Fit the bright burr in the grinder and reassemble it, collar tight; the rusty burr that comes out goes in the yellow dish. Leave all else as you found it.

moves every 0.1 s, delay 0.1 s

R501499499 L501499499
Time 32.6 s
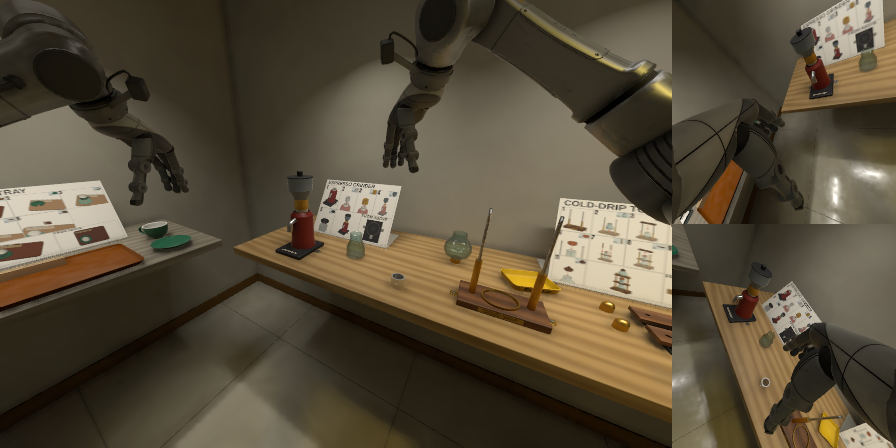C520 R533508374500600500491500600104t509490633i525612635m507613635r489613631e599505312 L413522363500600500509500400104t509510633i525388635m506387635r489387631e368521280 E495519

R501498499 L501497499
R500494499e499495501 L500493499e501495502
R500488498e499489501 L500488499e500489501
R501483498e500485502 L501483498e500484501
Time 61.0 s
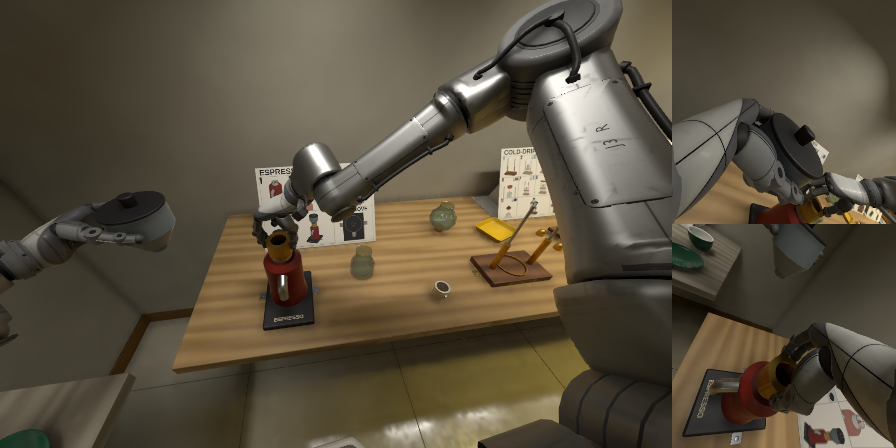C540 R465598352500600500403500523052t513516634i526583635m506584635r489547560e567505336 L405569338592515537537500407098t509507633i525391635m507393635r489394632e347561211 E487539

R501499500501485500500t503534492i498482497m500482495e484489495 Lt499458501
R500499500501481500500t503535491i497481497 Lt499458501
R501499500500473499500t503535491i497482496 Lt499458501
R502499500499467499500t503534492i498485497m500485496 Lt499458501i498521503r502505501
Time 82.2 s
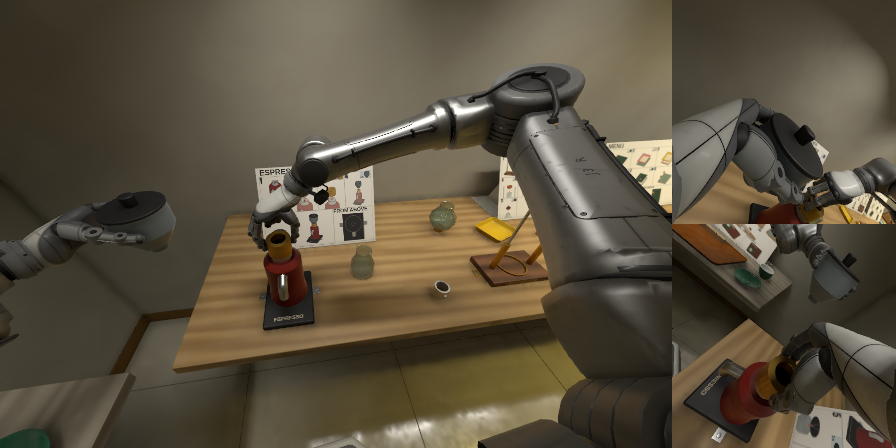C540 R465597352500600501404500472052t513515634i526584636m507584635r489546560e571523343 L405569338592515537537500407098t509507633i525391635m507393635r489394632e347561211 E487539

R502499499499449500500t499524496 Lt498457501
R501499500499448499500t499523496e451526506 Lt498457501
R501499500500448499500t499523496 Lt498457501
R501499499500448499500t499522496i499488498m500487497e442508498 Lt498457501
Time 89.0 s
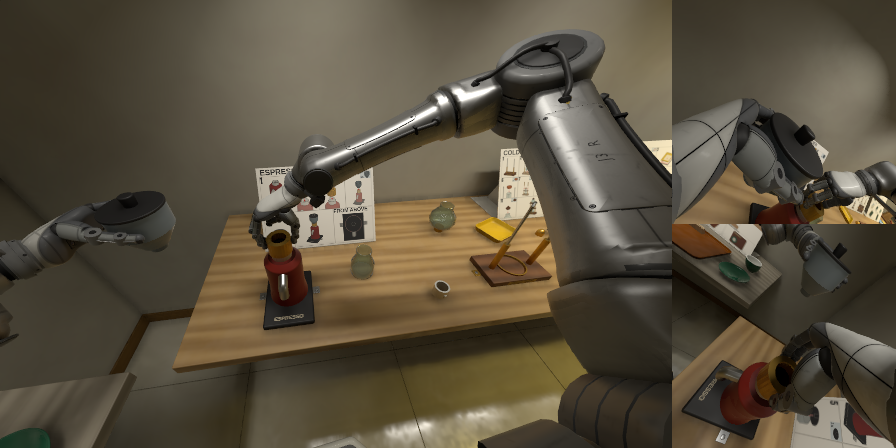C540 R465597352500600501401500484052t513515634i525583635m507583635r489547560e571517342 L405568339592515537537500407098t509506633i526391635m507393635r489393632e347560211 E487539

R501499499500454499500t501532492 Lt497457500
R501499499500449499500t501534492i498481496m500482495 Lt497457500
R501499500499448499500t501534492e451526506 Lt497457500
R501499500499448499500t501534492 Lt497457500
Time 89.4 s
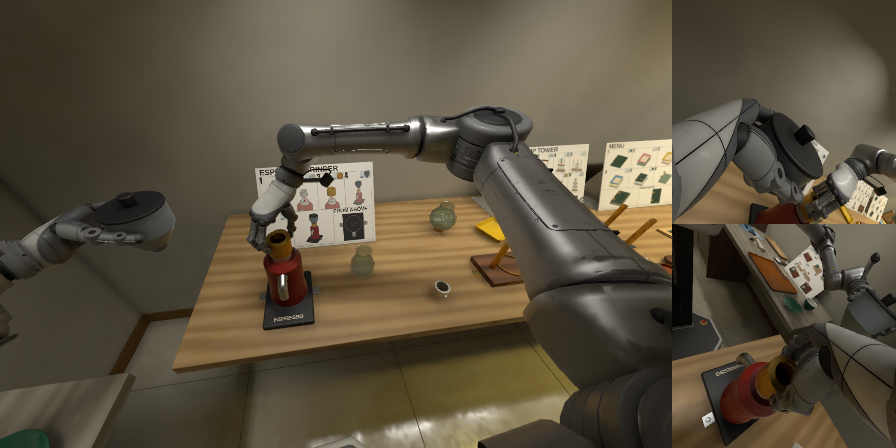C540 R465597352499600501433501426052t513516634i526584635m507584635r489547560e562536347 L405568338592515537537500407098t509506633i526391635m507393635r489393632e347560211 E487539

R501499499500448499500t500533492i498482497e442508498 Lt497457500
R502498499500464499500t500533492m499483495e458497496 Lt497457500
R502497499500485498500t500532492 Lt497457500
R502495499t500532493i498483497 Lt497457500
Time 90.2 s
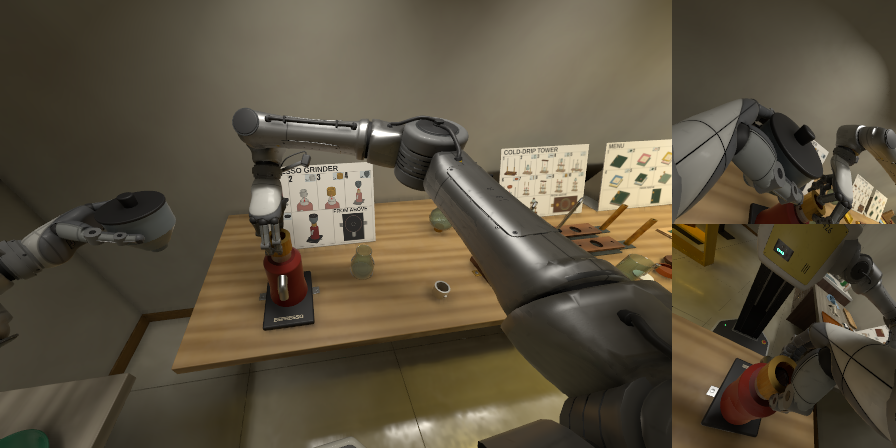C540 R465595352500600500499500400052t513516634i526583636m507584635r489547560e542539346 L405569338592515537537500407098t509506633i526391635m507393635r489393632e347561211 E487539

Rt500531493 Lt497457500
R502498499t500531493 Lt497457500
R502491499t500531493i498484497 Lt497457500
R502480499t500531493 Lt497457500
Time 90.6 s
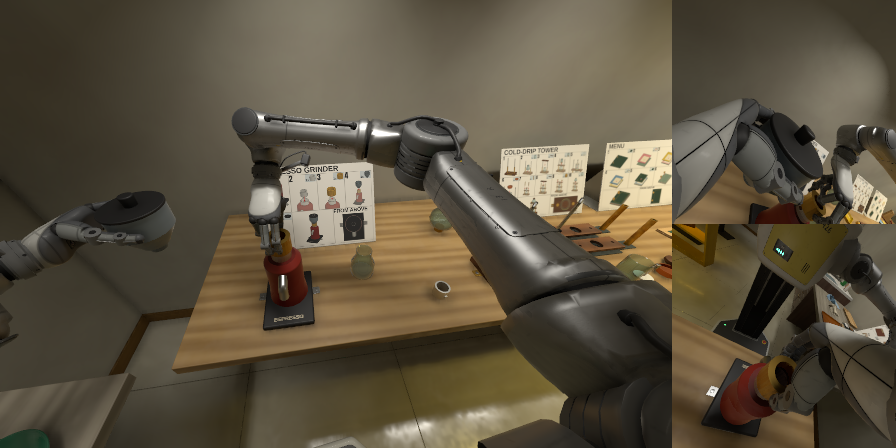C540 R465595352500600500498500400052t513516634i526583636m507584635r489547560e542539346 L405569338592515537537500407098t509506633i526391635m507393635r489393632e348561211 E487539

R508471498500504500500t500531493 Lt497457500
R516467497501510500500t500530493e522480499 Lt497457500
R530480495500514501500t500530493e541484500 Lt497457500
R544500493500516501500t500530493 Lt497457500
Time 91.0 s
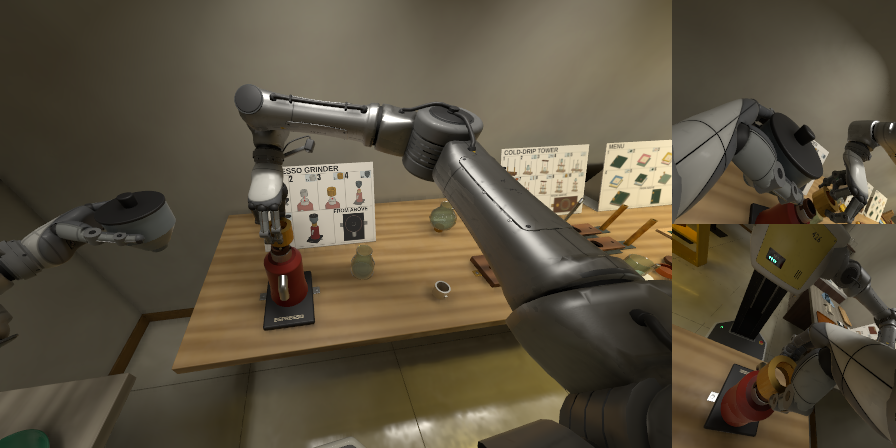C540 R469585352500600501491501400052t513516634i526583636m507584635r489547560e547532346 L405569338592515537537500407098t509506633i526391635m507393635r489393632e348561211 E487539

R548519493499521500500t500531493 Lt497457500
R545531494499528500500t500531493 Lt497457500
R540539494499529500500t500531493e561512490 L501499499t497457500
R539543493499527500500t500531493e555512487 Lt497457500
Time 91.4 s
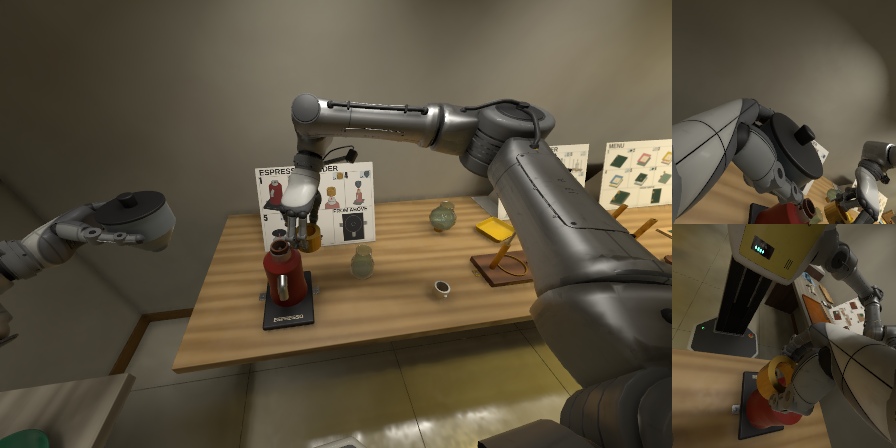C540 R486591349500600501460501408052t513516634i526583635m507584635r489547560e574533345 L405569338592515537537500407098t509506633i526391635m507393635r489393632e347561211 E487539

R538544493500526501500t499531493e552512484 Lt497457500
R538545494500525501500t499531493e548513482 Lt497457500
R536547494500524501500t499531493e542515482 Lt497457500
R533550494500524501500t499531493e535515483 Lt497457500
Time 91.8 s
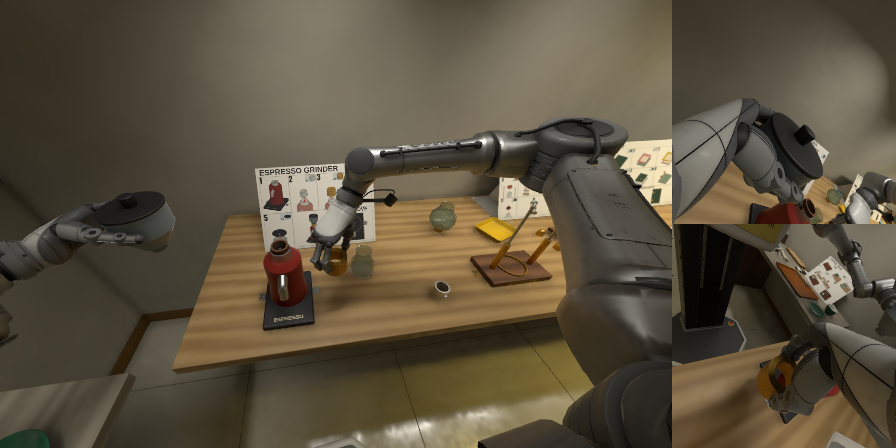C540 R502610347500600500428500431052t513516634i526583635m507584636r489547560e597537338 L405569338592515537537500407098t509506633i526391635m507393635r489393632e347561211 E487539

R526550495500519500500t499531493 Lt497457500
R518549496500511500500t499531493 Lt497457500
R510542498500506501500t499531493 Lt497457500
R505534498501503501500t499531493e500517501 Lt497457500
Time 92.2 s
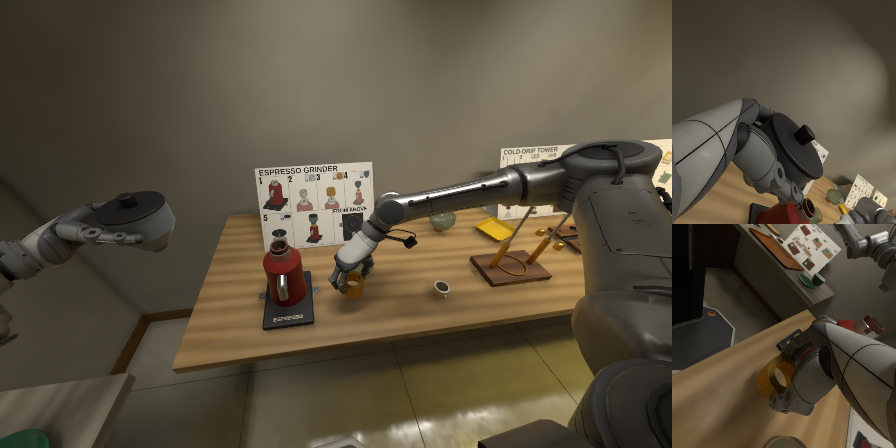C540 R513632346500600500412500453052t513516634i526583635m507584636r489547560e608545333 L405569338592515537537500407098t509506633i526391635m507393635r489393632e347561211 E487539

R503523498501502500500t499531493 Lt497457500
R501514499t499531493 Lt497457500
R501509499t499531493 Lt497457500
R501508499t499528494i499486497m499486496 Lt498457500
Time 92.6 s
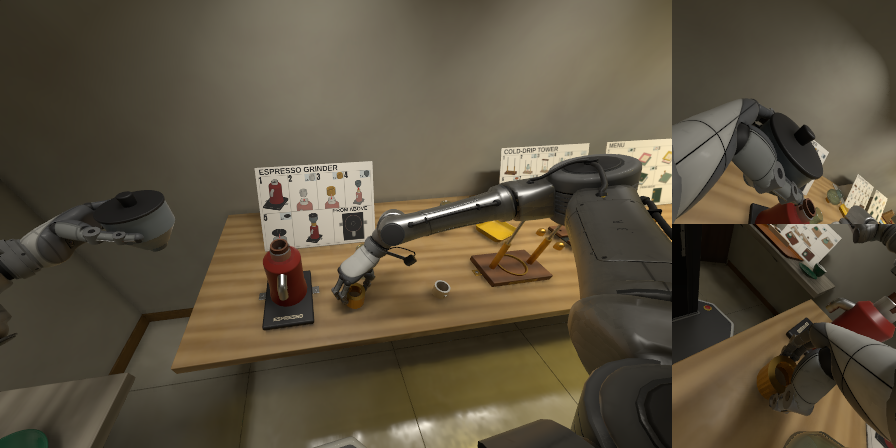C540 R514642345500600500410500456052t513516634i526583635m507584636r489547560e608550333 L405568338592515537537500407098t509506633i526391635m507393635r489393632e347560211 E487539

R501505499t499513498i499494499m500493498 Lt498457500
Rt500499500i499500500m501500500 Lt498457500
Ri500501500m500501500 Lt498457500
Ri500501500m500501500 Lt498457500r500505501
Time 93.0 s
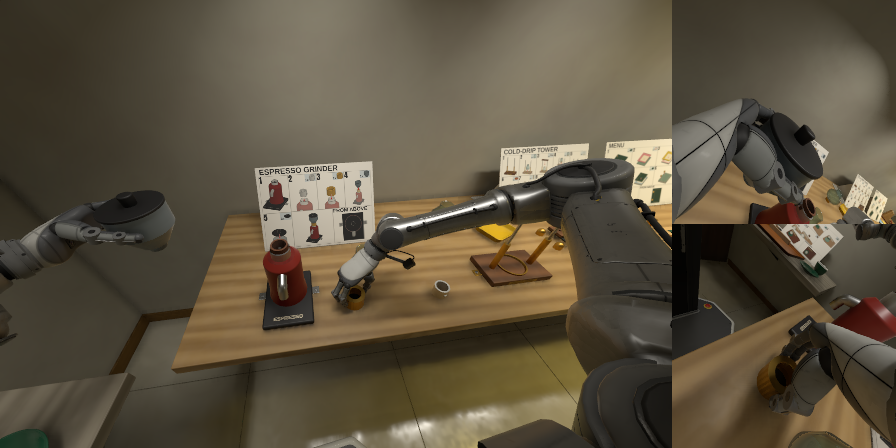C540 R514645345500600500410500456055t512513634i526585635m508585635r489547560e608552334 L405568338592515537537500407098t509506633i526391635m507393635r489393632e347560211 E487539

Rt500501500i500501500m500501500 Lt498457500
Rt500499500i500502500m500502500 Lt498457500
Rt499495500i500506500m500505500r500499502 Lt498457500
Rm500506500r500498505 Lt498457500
Rt500498500i500503500m500503500r500497507 Lt498457500
Rt500501500r500498507 Lt498457500r501505501
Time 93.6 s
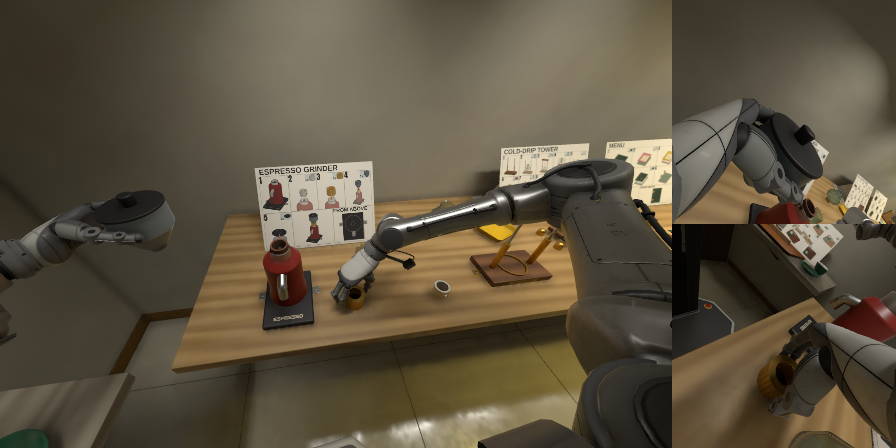C540 R514645345500600500410500456065t512509634i526590635m507590635r489546563e608552334 L405568338592515537537500407098t509506633i526391635m507393635r489393632e347560211 E487539

Rm499500500r500499505 Lt497457500
Rr500500503 Lt497457500
Rt500501500r500500502 Lt497457500
Lt497457500
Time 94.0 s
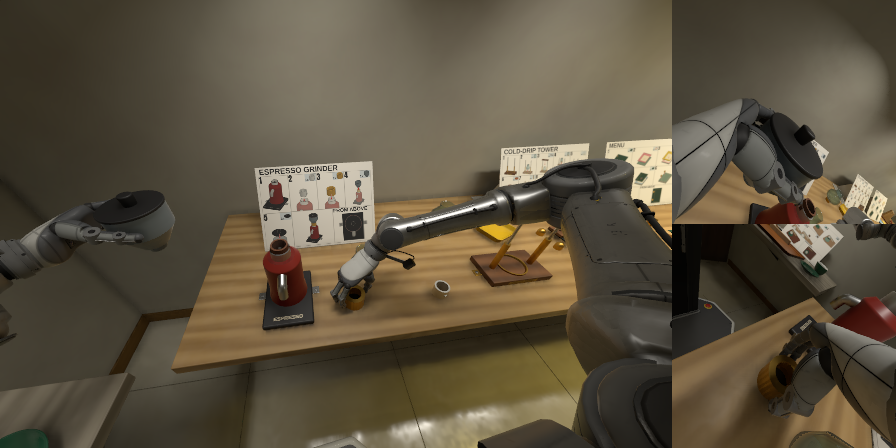C540 R514645345500600500410500456064t512510634i526591635m507591635r489544571e608552334 L405568338592515537537500407098t509506633i526391635m507393635r489393632e347560211 E487539

Rt500499500i499501500m500501500 Lt497457500
R500491499i499502500m500502500 Lt497457500
R500480499 Lt497457500
R501471499i500501500 Lt497457500
R501466500t500501500i500499500m500499500e503481497 Lt497457500
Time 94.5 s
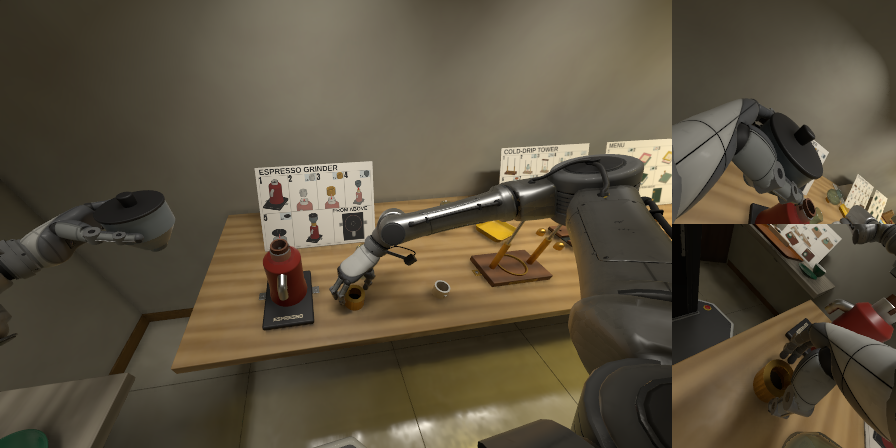C540 R514639345500600500410500456067t512510634i525593635m507593635r489544571e608550333 L405568338592515537537500407098t509506633i526391635m507393635r489393632e347560211 E487539

R497459500t501504500i500496500m500495500e500475498 Lt497457500
R491451501500501500500t501505500i500495500 Lt497457500
R484447502500502500500t500501500i500499500m500499500 Lt497457500
R477447502499502500500t501511499i500495500m500495499r500500499 Lt497457500
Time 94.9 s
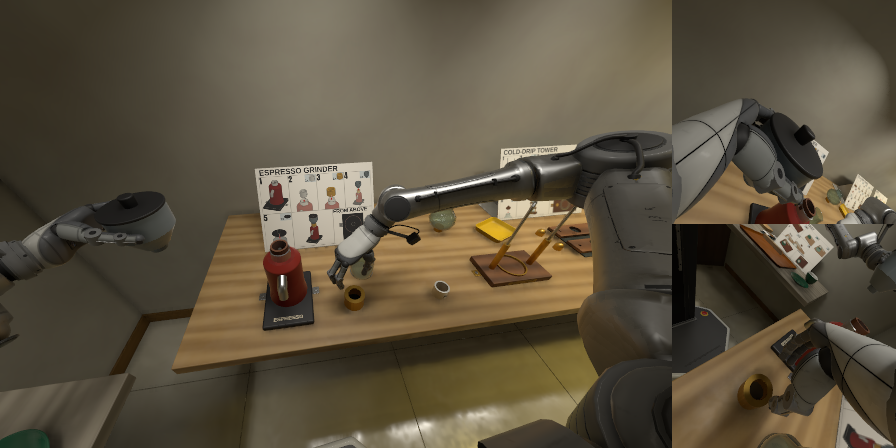C540 R511621346500600501410500457059t513513634i525589635m507588635r489544571e610540332 L405569338592515537537500407098t509506633i526391635m507393635r489393632e347561211 E487539

R471450503499502500500t500501500i500498500m500498500r500500501e479476508 Lt497457500
R466452504500502500500t500507500i500496500m500496500r500500499 Lt497457500
R462455505500503500500t499496500i500501500m500501500r500500501 Lt497457500
R459460505499503500500 Lt497457500
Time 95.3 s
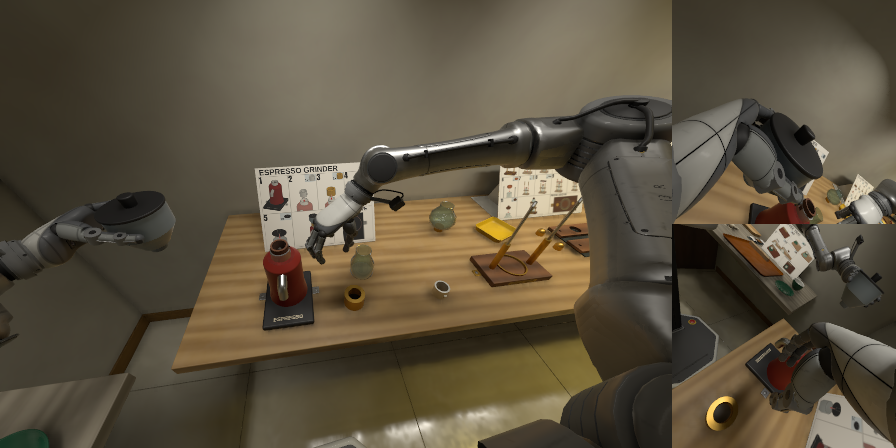C540 R498599348500600501408500460050t513519634i525585635m507585635r489544571e602529334 L405569338592515537537500407098t509506633i526391635m507393635r489393632e347561211 E487539

R454468506500502500500 Lt497457500
R449477507500502500500e453489515 Lt497457500
R449488506500502501500e452494514 Lt497457500
R454499505501502501500e456501512 Lt497457500
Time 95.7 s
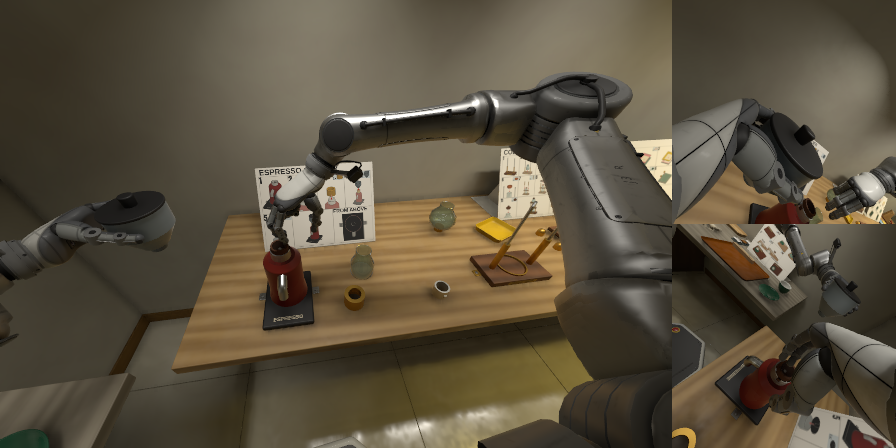C540 R477587351501600499407500463056t513515634i525587635m507587635r489543572e585523340 L405569338592515537537500407098t509506633i526391635m507393635r489393632e347561211 E487539

R470511504501502501500e470507509 Lt497457500
R487520502e485511506 Lt497457500
R499522500 Lt497457500
R502519500t500501500i500499500 Lt497457500
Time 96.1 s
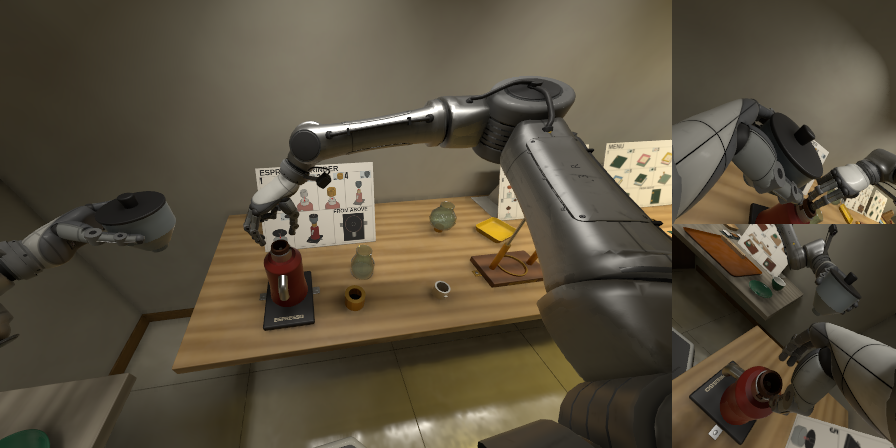C540 R465593352501600500406500465056t513515634i525587635m507587635r489543572e572525344 L405569338592515537537500407098t509506633i526391635m507393635r489393632e348561211 E487539

R501514499t501504500i500496500m500496500 Lt497457500
R501512498t501505500i500495500m500495500 Lt497457500
R502507498t500501500i501500500m500499500 Lt497457500
R502502499t501510499i500495499m500496499r500500498 Lt497457500
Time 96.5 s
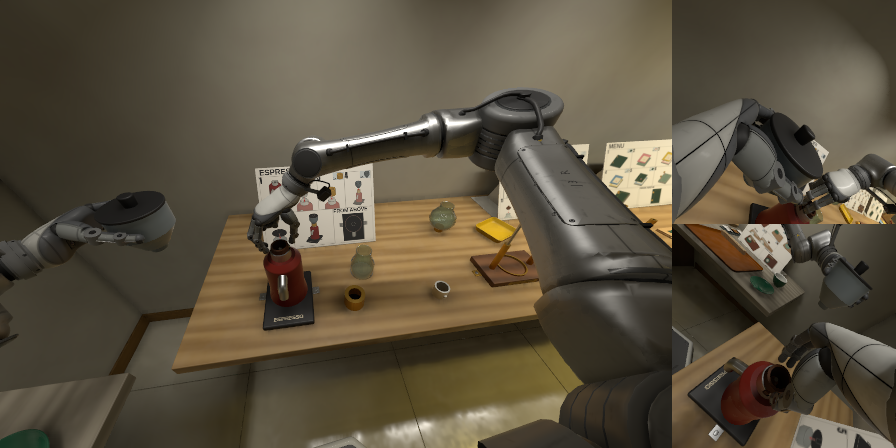C540 R465599352500600500406500465048t513518634i525583635m507583635r489543572e571528345 L405569338592515537537500407098t509506633i526391635m507393635r489393632e347561211 E487539

Rt500501500i500498500m500499500r500500499 Lt497457500
Rt500505500i500496500m500497500 Lt497457500
Rt499497501i500501501m500501501r500500501 Lt497457500
Ri500497500m500497500 Lt497456500
Ri500495500m500496500 Lt497456500
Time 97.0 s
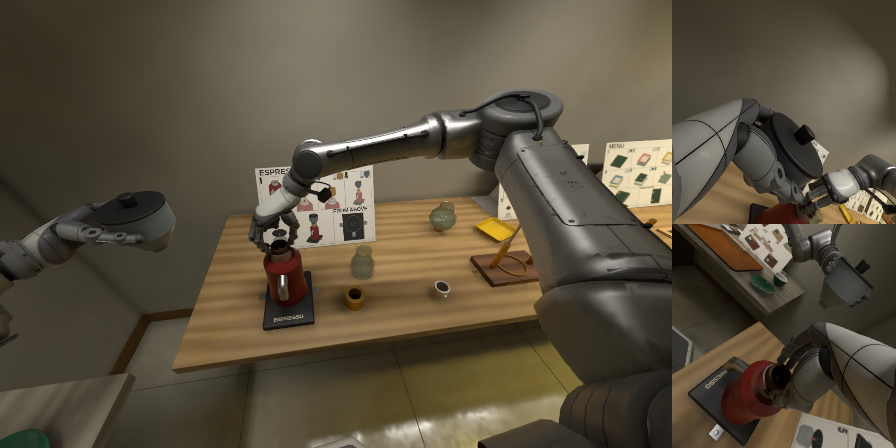C540 R465599352500600500406500465043t514522634i526580635m506581635r489543571e571529345 L405569338592515537537500407098t509506633i526391635m507393635r489393632e347561211 E487539

Ri500494500m500495500 Lt497457500
Ri500499500m500496500 Lt497457500i499520503
Ri500501500m500496501 Lt497456500
Rt500504500i500497500m500499500 Lt497456500
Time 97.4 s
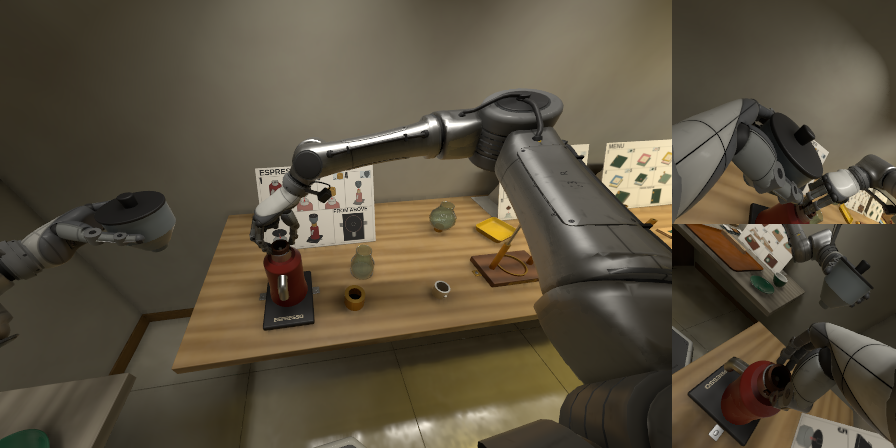C540 R465599352500600500406500465041t513519634i526577636m506576635r489544571e571529345 L405569338592515537537500407098t509506633i526391635m507393635r489393632e347561211 E487539

Rt501514497i499492498m500495498r500500498 Lt497456500
Rt502526494i498486497m500490496r500500497 Lt497456500
Rt502526493i498486496m500489495r500500497 Lt497456500
Rt502527493i498484496m500487496r500500497 Lt497456500
R501493499t502527493r500500497 Lt497456500
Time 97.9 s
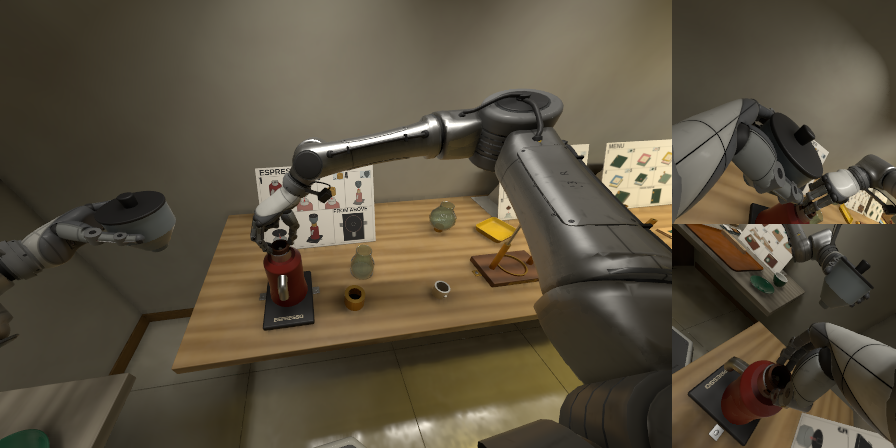C540 R465599352500600500406500465036t514523634i526575635m507575635r489544569e571529345 L405569338592515537537500407098t509506633i526391635m507393635r489393632e347561211 E487539

R501485499t502527493r500500497 Lt497456500
R502479499t502530491i498483495m499486495r500500497 Lt497456500
R502477499t503533490i498482495m499485494r500501497e499488497 Lt497456500
R507475503500503500500t503537487i497480494m499483493r500501497 Lt497456500
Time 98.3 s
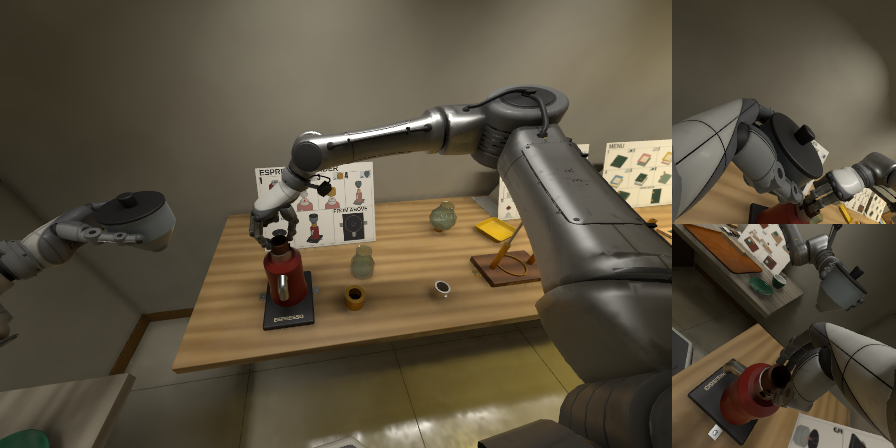C540 R465594352500600500406500465036t514523634i526575635m507574635r489544565e572527344 L405569338592515537537500407098t509506633i526391635m507393635r489393632e347561211 E487539

R515473508500506500500t503536487i497480494r500501497 Lt497456500
R529477517500508500500t503536488m500484494r500501498 Lt497456500
R542483526500511500500t503534489e534494489 Lt497456500
R549487531500513500500t502533489i498481494m500485494r499502499e536495487 Lt497456500r501504500
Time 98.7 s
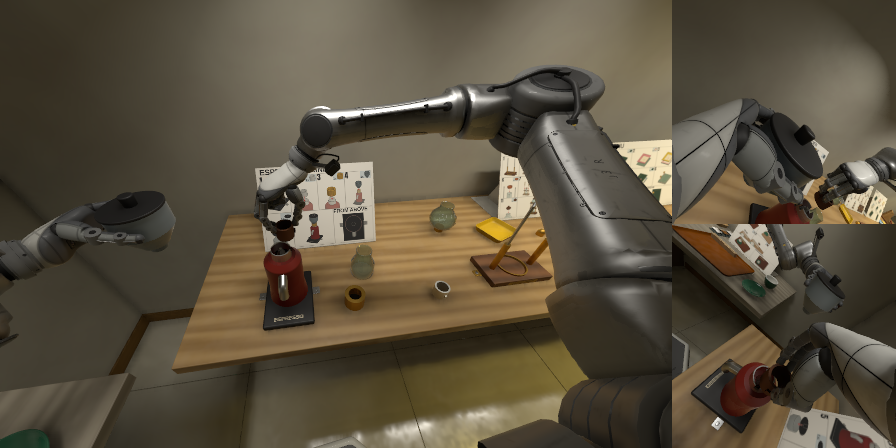C540 R472584356500600500404500472035t514524634i526575635m506574635r489545561e579521341 L405569338592515537537500407098t509506633i526391635m507393635r489393632e348561211 E487539

R551487532500513500500t502531490i498482495m500486495e535496486 Lt497456500
R551487532500513500500t502529491i497483495m500487495e532498486 Lt497456500r501505500
R551487531500513499500t502528492i497484496e529499486 Lt497456500r501506501
R551488531500513499500t502528492m500488496e526500486 Lt497456500
